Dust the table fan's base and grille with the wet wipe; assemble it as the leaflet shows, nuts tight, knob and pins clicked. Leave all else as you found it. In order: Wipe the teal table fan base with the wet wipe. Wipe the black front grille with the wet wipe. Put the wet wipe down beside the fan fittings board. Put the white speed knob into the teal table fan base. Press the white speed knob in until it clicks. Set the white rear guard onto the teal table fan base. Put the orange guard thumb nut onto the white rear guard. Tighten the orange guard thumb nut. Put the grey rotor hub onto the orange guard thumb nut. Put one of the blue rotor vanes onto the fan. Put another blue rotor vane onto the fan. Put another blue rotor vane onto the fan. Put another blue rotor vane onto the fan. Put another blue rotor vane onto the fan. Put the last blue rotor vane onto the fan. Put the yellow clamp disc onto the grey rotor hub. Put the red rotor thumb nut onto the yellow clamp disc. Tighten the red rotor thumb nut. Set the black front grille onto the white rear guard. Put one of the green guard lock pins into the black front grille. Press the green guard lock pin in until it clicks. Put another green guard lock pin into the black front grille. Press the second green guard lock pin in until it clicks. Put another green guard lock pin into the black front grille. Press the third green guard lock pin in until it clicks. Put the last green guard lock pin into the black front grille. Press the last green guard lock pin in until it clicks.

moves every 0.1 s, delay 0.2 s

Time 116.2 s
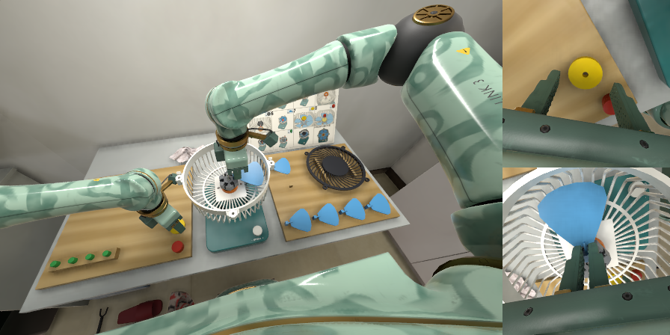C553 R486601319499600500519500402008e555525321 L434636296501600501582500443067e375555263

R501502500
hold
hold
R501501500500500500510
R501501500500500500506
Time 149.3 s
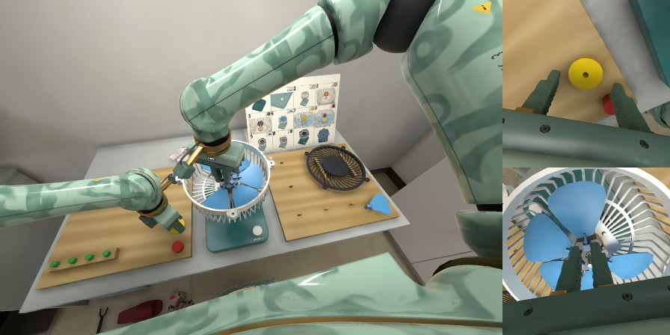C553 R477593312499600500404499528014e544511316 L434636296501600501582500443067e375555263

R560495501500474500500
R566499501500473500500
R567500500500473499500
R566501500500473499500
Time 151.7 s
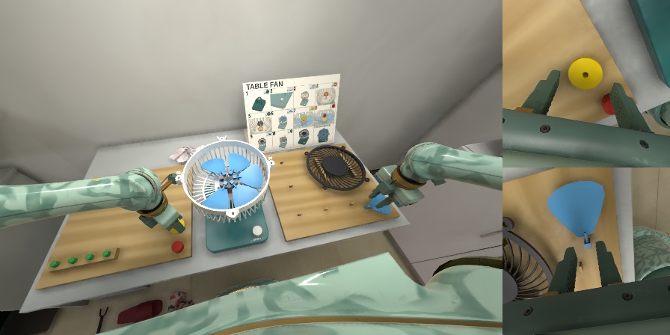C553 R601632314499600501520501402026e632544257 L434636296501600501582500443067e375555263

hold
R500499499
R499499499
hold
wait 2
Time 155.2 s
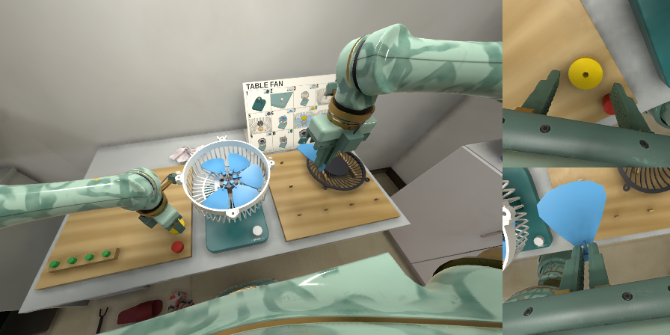C553 R535581315500600500595500530008e609528299 L434635296500600501582500443067e375555263

R437499501500465501500
R437500501500465501500
R437500501500465501500
R437500501500464502500
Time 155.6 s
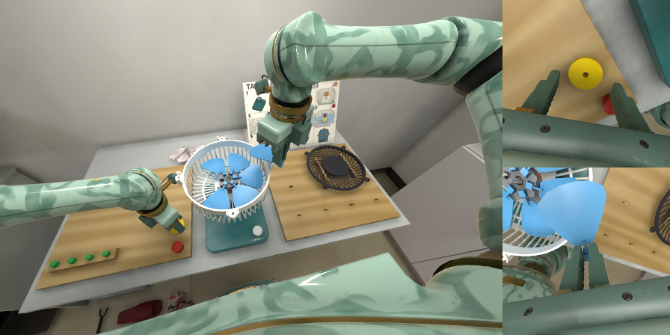C553 R509579315500600500567500574008e584527315 L434635296500600501582500443067e375555263

R438502501500464502500
R443508501501464501500
R452516500501466501500
R472531500501473501500
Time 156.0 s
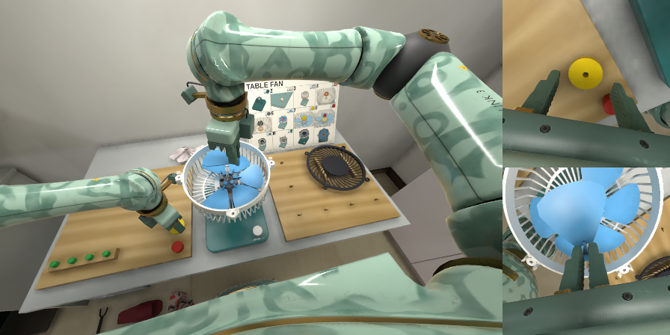C553 R483579316500600499519501598008e557531322 L434635296500600501582500443067e375555263

R491541501500480501500
R500530501500489501500
hold
R500501500
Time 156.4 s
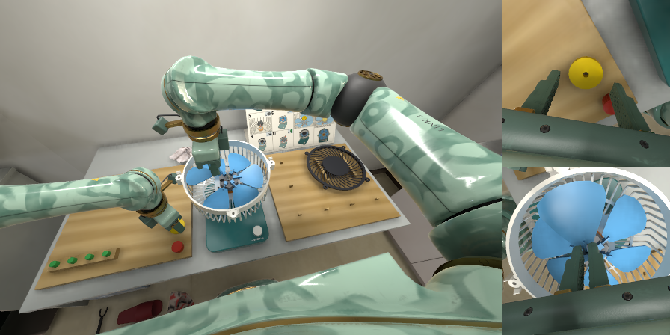C553 R473593316500600499482501598008e544545321 L434635296500600501582500443067e375555263

hold
hold
hold
R501500499
R501500499
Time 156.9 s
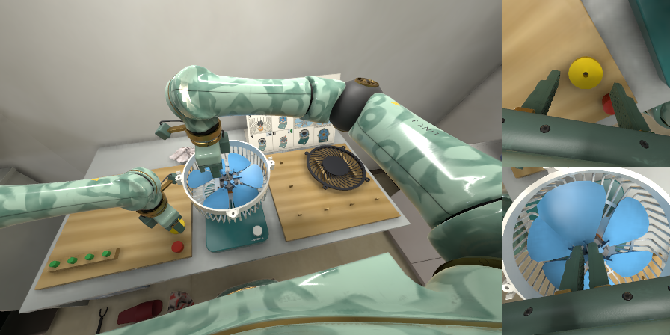C553 R473594316500600500481500598008e544548321 L434635296501600501582500443067e375555263

R501500500
hold
hold
hold
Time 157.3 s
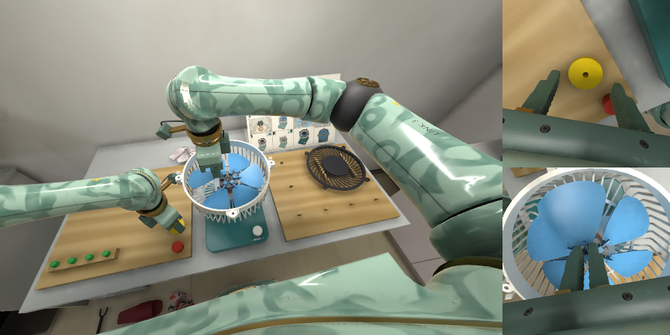C553 R473594316500600500481500598008e544548321 L434635296501600501582500443067e375555263

R501503499
R501506500
R501509500501500501500
R500509500
R500508499
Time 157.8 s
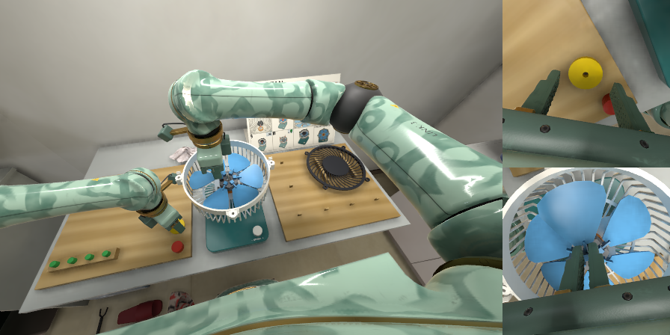C553 R473596316499600500482500598008e545549321 L434635296501600501582500443067e375555263

R500507499
R500508500
R500508500
R500506499
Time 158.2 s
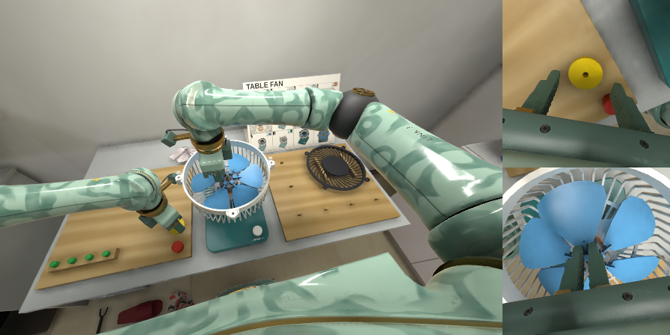C553 R473600317499600501482499598008e545553321 L434635296501600501582500443067e375555263

R500504499
hold
hold
R500501500500500500510 L500508500
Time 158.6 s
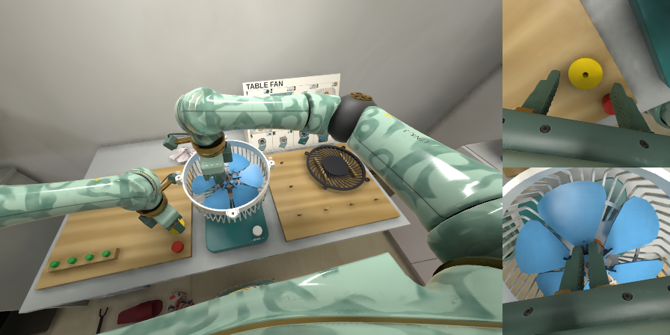C553 R473602317499600501482499598008e545554320 L434635296500600501582500443067e375555263

R500501500500500500506 L500515500
L499518500
R501499499 L500516499
R501494499 L500510500
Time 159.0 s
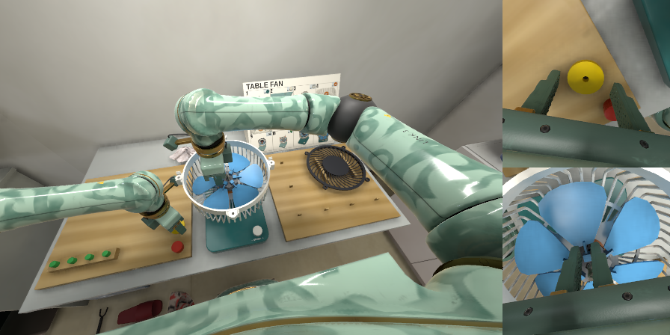C553 R473602317499600501482499598014e545554320 L434641296501600500582500443067e376558263

R502488500500501500500 L500503500500500500460
R508479503500505500500 L500500500500500500460
R517472506500510500540 L500500499500500500460
R531468511500517500540 L501499499500500500490
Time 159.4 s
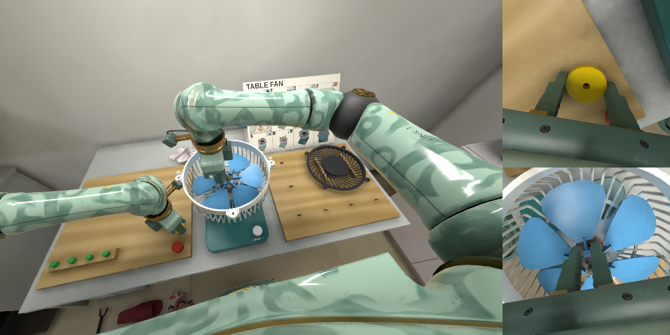C553 R474599317499600501483499599014e545552321 L434643296501600500582500443049e377559263

R542468515499524500540 L501499500500500500490
R549471518499527500540 L500494500500500500490
R553475520500528500540 L500486500
R554483520500528500526 L500474499
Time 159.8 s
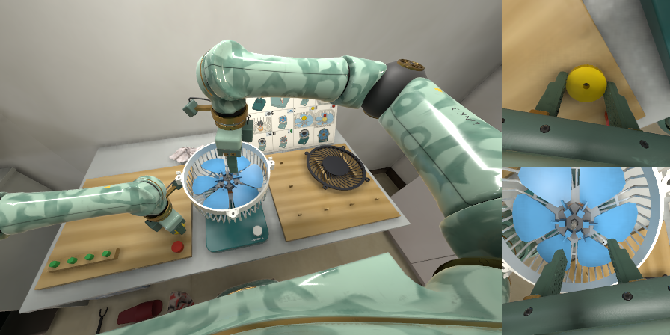C553 R488585322498600501511499599069e558541322 L434643296501600500582500443049e377559263

R555489520499529499500 L500462499
R557496521499529499500 L500449500500499500500
R558502521500528499500 L500440500
R556508520500528500500 L500437500
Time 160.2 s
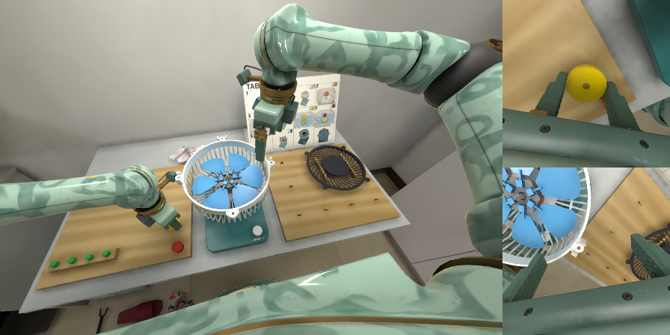C553 R511579331498600501550500586110e580533318 L434630296501600501582500443049e375553262

R554515519500528500500 L501436500
R550523519500528499500 L502437500
R547528518500528499500 L504440501499499500500
R545534516500528499500 L511450504
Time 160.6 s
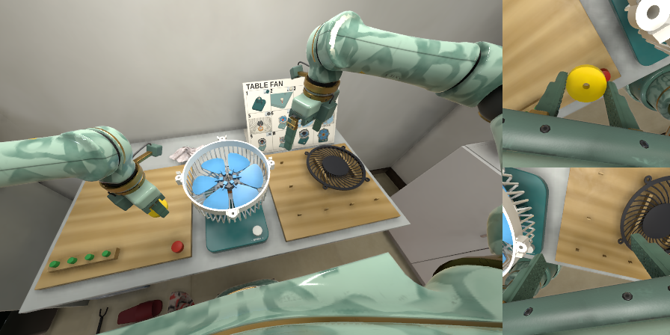C553 R534584339498600501581501558110e598535309 L434603296501600501583500444049e372538261

R544539516500528500500 L520461509
R543542516500528500500 L531476514
R542542516500527500500 L540489518
R542541516500527499500 L548500522500499500500
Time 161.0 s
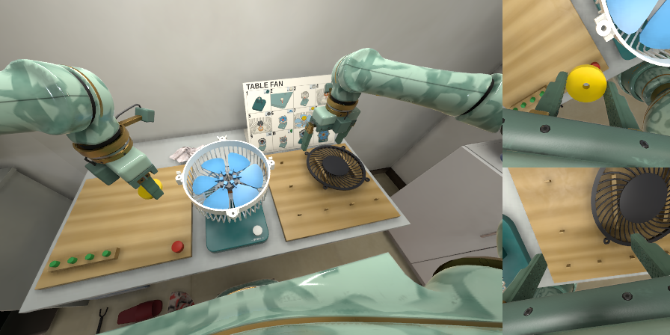C553 R554599347499600501598501520110e609541301 L440584299501600501583500445049e375524263

R542540516501527499500e506509492 L553508525
R541540515501527500500e504508494 L557512526
R537536513501524500500 L556514525
R527527510500518500500 L547519520
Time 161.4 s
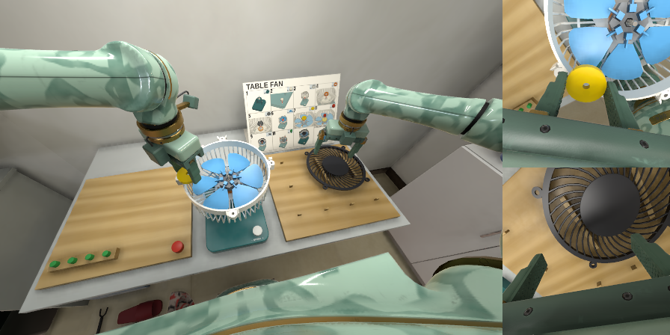C553 R572617353500600500598500479110e613547296 L461585309500600499584500445049e393520279

R516516507501511500500 L533523514
R506507503501505500500 L516516507
hold
L500500500
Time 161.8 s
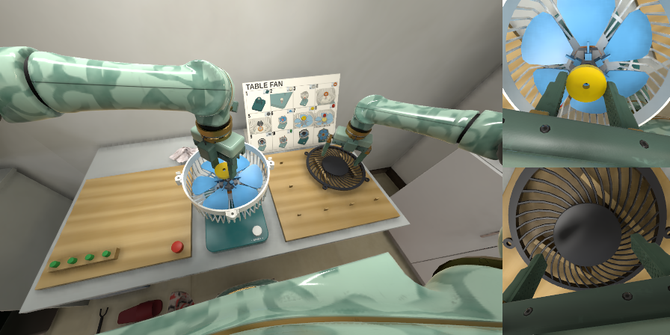C553 R583628357499600501590501456110e613551295 L479594317500600500584500445049e413526290

hold
R500499500
hold
L499500499
R499499499
L499500500
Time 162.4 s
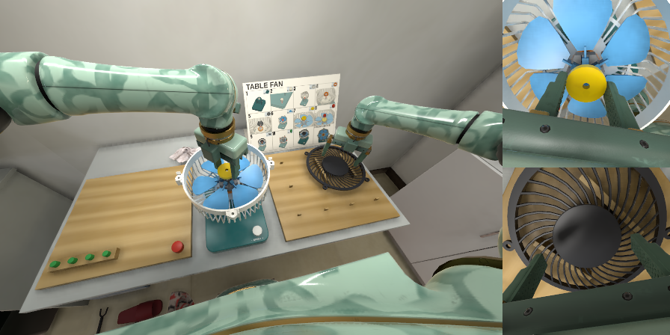C553 R583628358499600501590501456110e613551295 L480594317501600500584500445049e413527290

hold
hold
hold
L500502499
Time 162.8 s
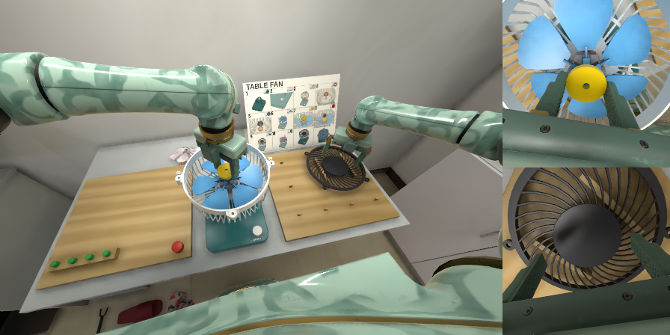C553 R582628357499600501590501456110e613551295 L479594317501600500584500445049e413527290

L500505499
L500506499
L501506500
L501507499
L500507499
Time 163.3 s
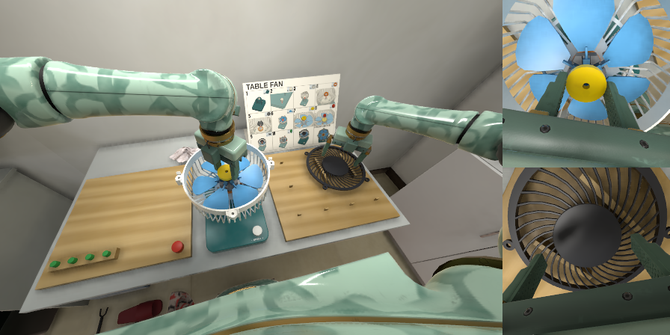C553 R582628357499600501590501456110e613551295 L479596317501600500584500445049e413528291

L499507500
L500508500
L500507499
L500504499
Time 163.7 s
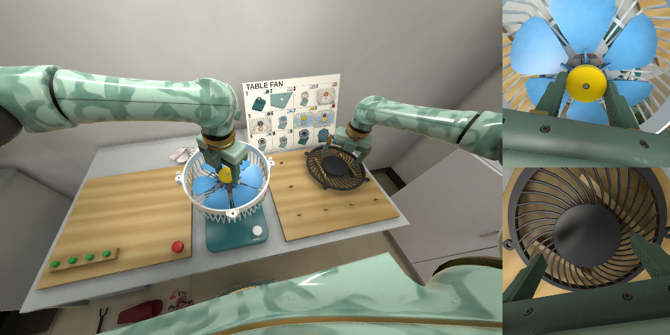C553 R582628357499600501590501456110e613551295 L479599317501600500584500445049e413530291

hold
hold
R500499500 L500501500500500500512
hold
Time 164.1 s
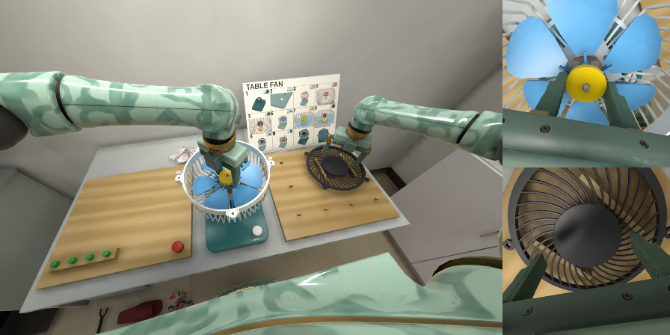C553 R582628357499600501590501456110e613551295 L479601317501600500584500445049e413531291

hold
hold
L500496499
L500490499
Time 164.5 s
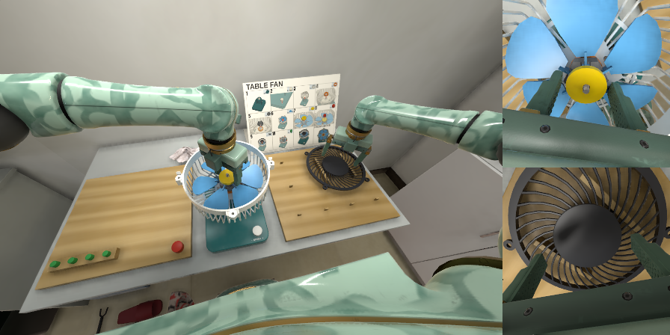C553 R582628358499600501590501456110e613551295 L479601317501600500584500445061e413531291

L495481496500499500500
L487472488500498500500
L477469478500497500488
L467471468500496500500
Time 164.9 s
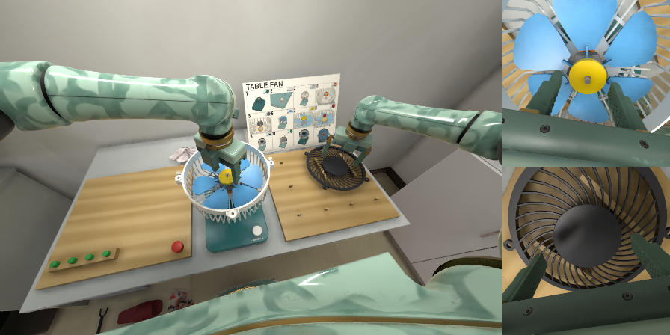C553 R582628357499600501590501456110e613551295 L478595316501600500584500446061e412528290

L459480461500496500500
L454492457499495500500
L455505458499495500500
L460516463499495501500
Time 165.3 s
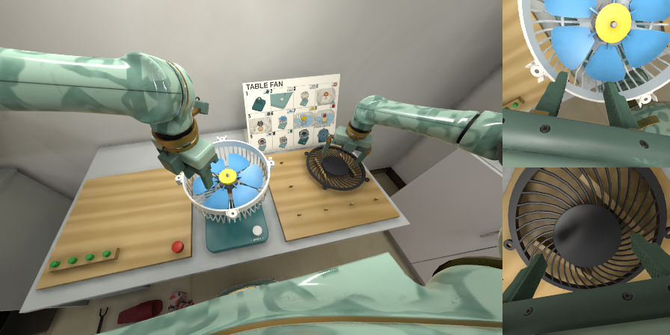C553 R582628358499600501590501456110e613551295 L461585300501600501588500452049e392518277

Re500501500 L468530470499495501500e470523478
L477544477499495501500
L483554483499496500500
L487560487499496500500
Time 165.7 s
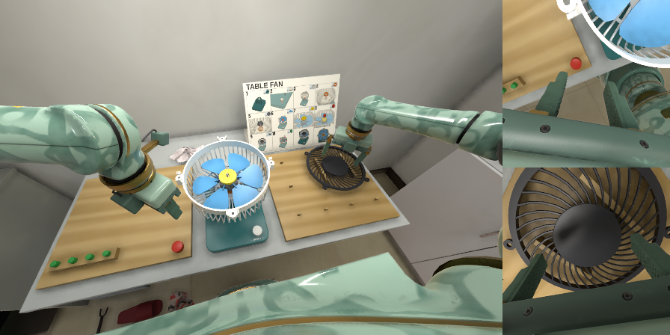C553 R583627358499600501590501456110e613551295 L447597287501600501591500458049e378526267

L488562488500495500500
L489560489501495500500
L491550491501496500500
L494534493
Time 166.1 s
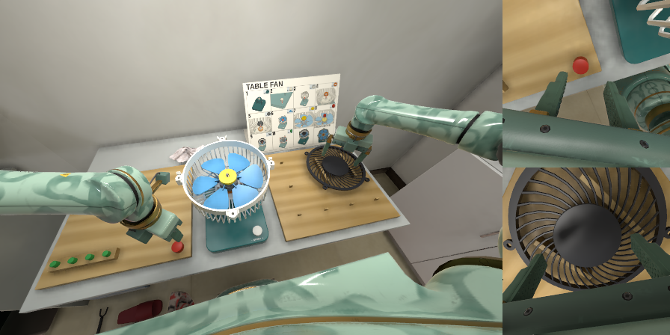C553 R583627357499600501590501456110e613551295 L441624282501600500594499465049e375545264

L496519496500499500500
hold
L500501500
hold
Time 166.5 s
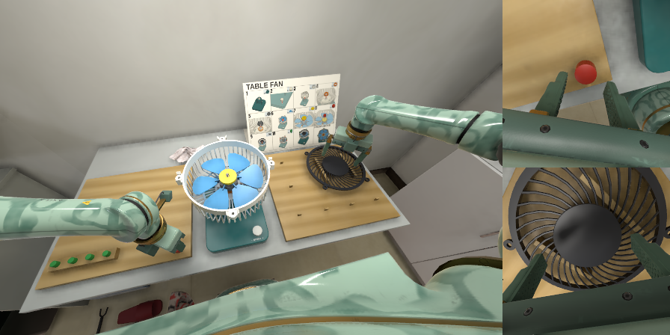C553 R583627358499600501590501456110e613551295 L439634280501600500594499467049e374552262

hold
hold
L500506499
L500513499
L500516499
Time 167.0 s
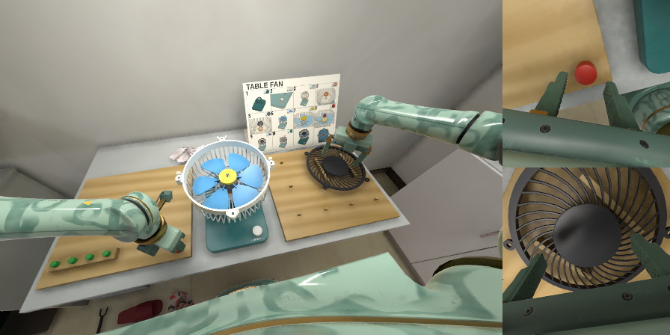C553 R583628358499600501590501456110e613551295 L440634280501600500594499467049e374552262

L499516500
L499514500
L500511500
hold
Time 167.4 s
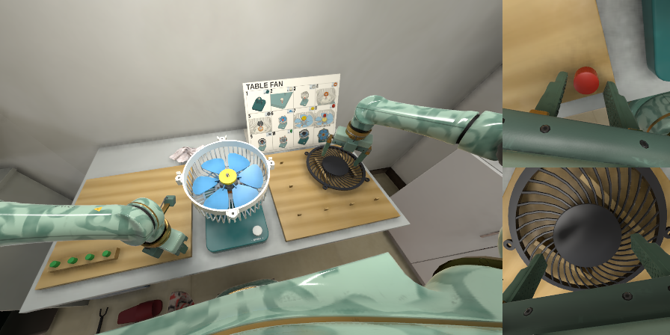C553 R582628357499600501590501456110e613551295 L439641280501600500594499467049e375556262

L500501499500500500460
L500500500500500500460
L500500500500500500461
hold
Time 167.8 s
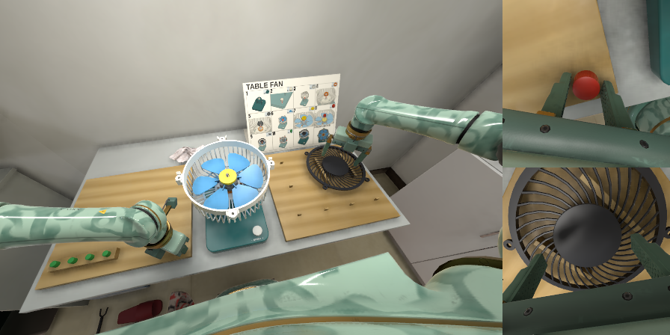C553 R582627358499600501590501456110e613551295 L439643280501600500594499467031e376558262

L500499500
L500494499
L500487499500499500500
L500473500500495500500
L500460500500490500500
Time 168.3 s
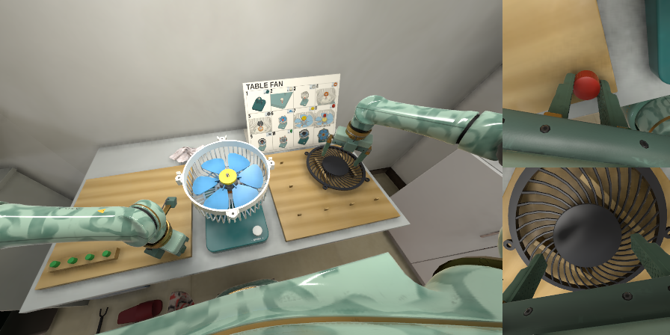C553 R583628357499600501590501456110e613551295 L439641280501600500594499467031e375556262

L500448499500482501500
L500439499500475501500
L500435499499472500500
L501434500499471500500
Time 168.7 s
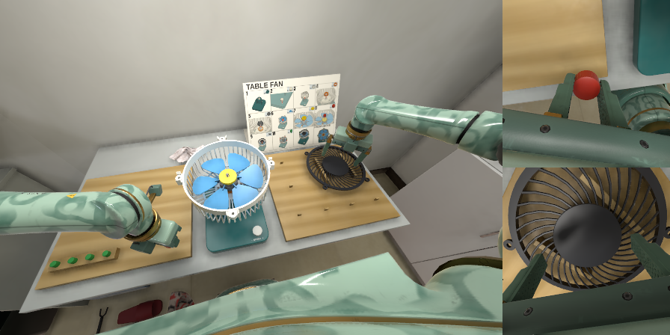C553 R583627358499600501590501456110e613551295 L439623280500600501599500486031e373547262

L504439503499472500500
L509446507499472500500
L517456515500471500500
L525467523500471500500
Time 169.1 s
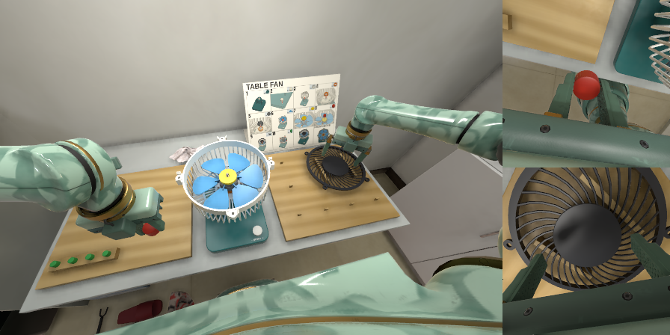C553 R583627358499600501590501456110e613551295 L441594281501600501595499533031e374523260

L535479532500471500500
L542490538500471500500
L546496542500471500500
L548499544501472499500
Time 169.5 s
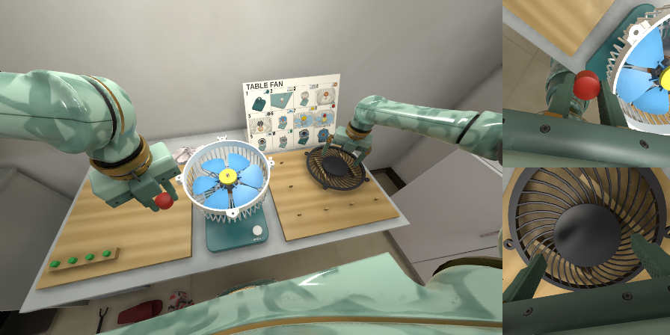C553 R583627358499600501590501456110e613551295 L455584294500600500572500569031e389510271

L548500545501472499500
L546503543501472499500
L533518530501477499500
L516532515502484500500
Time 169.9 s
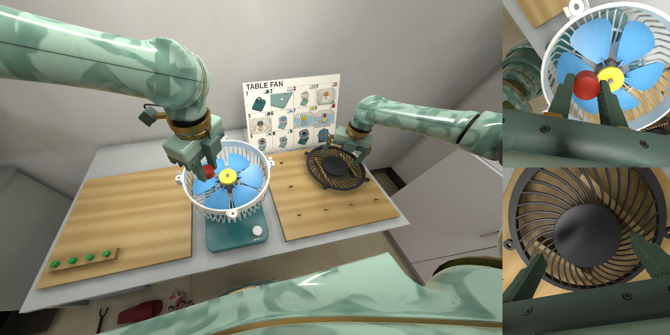C553 R583627358499600501590501456110e613551295 L473584311500600499542501591031e407507282

L504525505502491500500
L500510500501497499500
hold
hold
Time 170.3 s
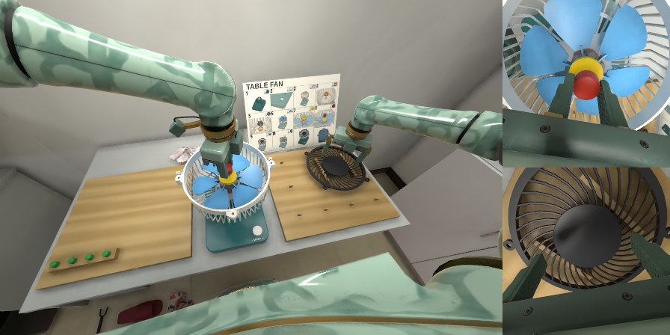C553 R583628357499600501590501456110e613551295 L480593317500600501522499598031e419511288

L500502500
L500505500
L500506500
L499506500
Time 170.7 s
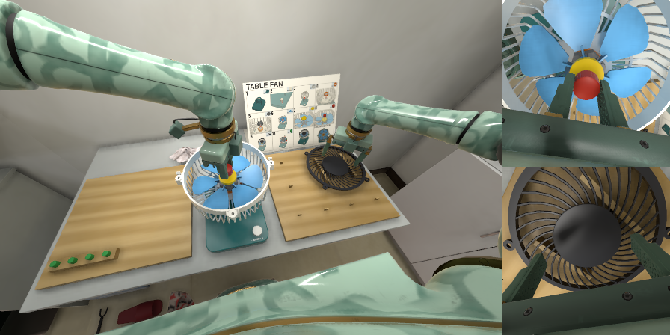C553 R582628358499600501590501456110e613551295 L480594317501600500522499598031e418512288

L499506499
L500505499
L500503499
L500502499
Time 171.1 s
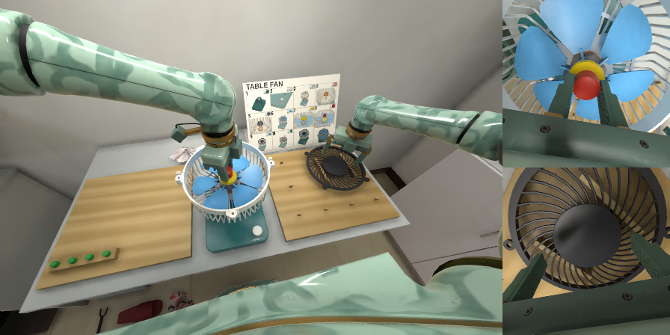C553 R582628357499600501590501456110e613551295 L479597317501600501522499597031e418514289

hold
hold
L500501499499508500500
L499501499500519500500
L499501499500535500500
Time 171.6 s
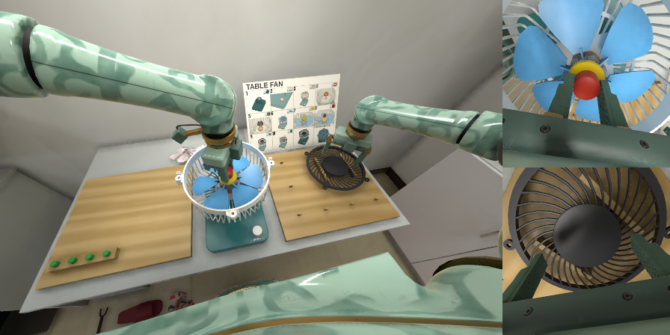C553 R582628358499600501590501456110e613551295 L480597317501600501522499597031e419514289

L499501499500549501500e491522504
L499501499500557500500
L500501500500559500500
L500501500500560501500
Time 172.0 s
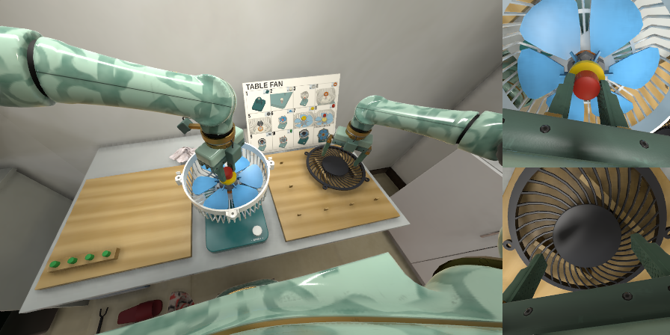C553 R582628357499600501590501456110e613551295 L479597317501600501565499576031e416519290

L500501500500561500500
L500501500500562500500
L500501500500560500500
L500501500500561500500e497525501
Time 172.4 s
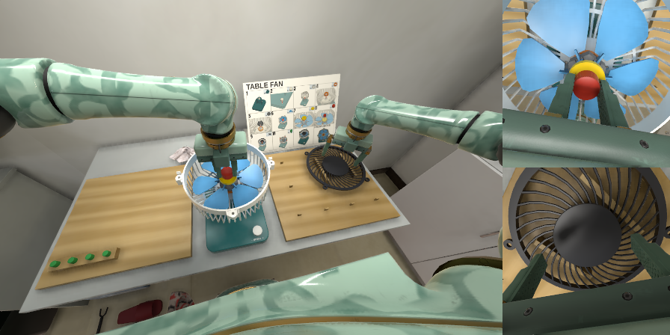C553 R583627357499600501590501456110e613551295 L479597317501600500599499487031e412531291

L500501500500561500500
L500501500500561500500
L500501500500561500500
L500501500500560500500
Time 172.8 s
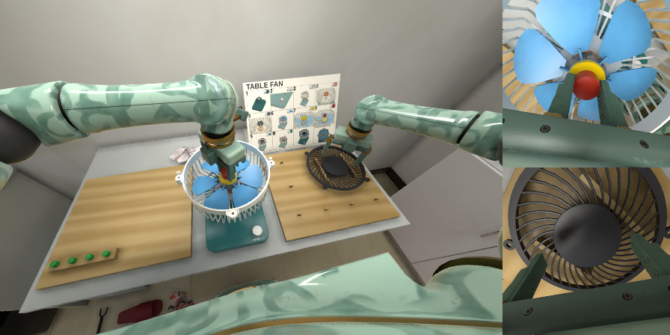C553 R583627357499600501590501456110e613551295 L479597317500600500561500421031e412538291

L500501500500561499500e500524498
L501501500500561499500
L501501500500561500500e504525498
L501501499500561499500
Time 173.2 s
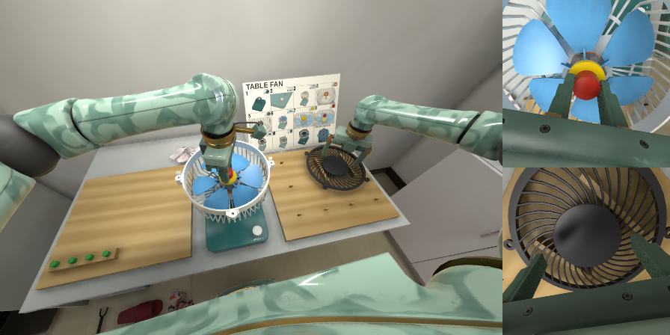C553 R582627357499600501590501456110e613551295 L479597317500600500477500403031e411546291

L501501499500562499500
L500501499500562500500
L500501499500562500500e507524496
L500501499500561500500
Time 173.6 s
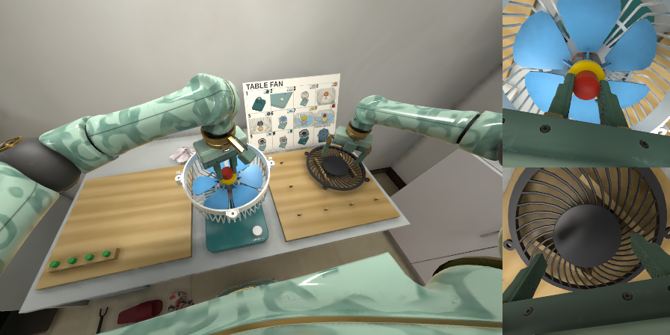C553 R582627357499600501590501456110e613551295 L479597317500600500406500467031e414557290

L500501499500560500500e506516497
L500501499499561500500e503507498
L500501499499561500500e501502499
L500501499499561500500e500501500
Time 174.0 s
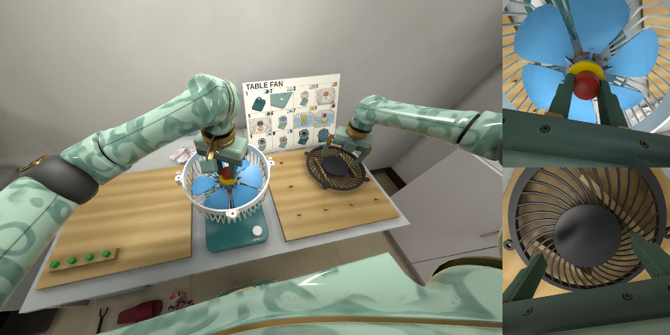C553 R582627357499600501590501456110e613551295 L479597317500600501415500553031e416564288

L499501499499561500500
L499501499500561500500
L499501499500560500500
L499501499500557500500
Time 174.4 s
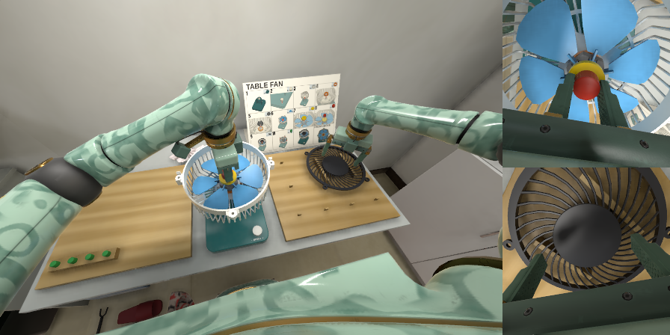C553 R582628357499600501590501456110e613551295 L479597317501600501489499599031e417567288

L499501499500550500500
L499501500500532500500
L499501500500514501512
hold
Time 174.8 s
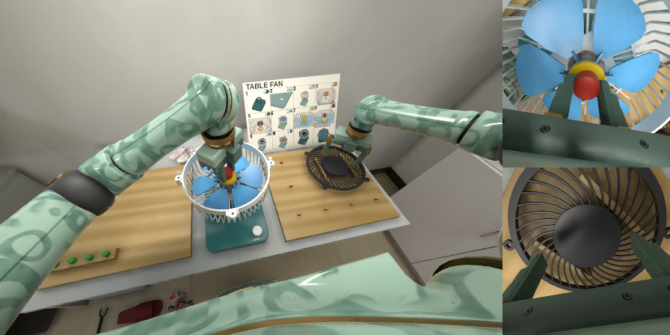C553 R582627357499600501590501456110e613551295 L479597317501600500557499582031e419571286

hold
hold
hold
hold
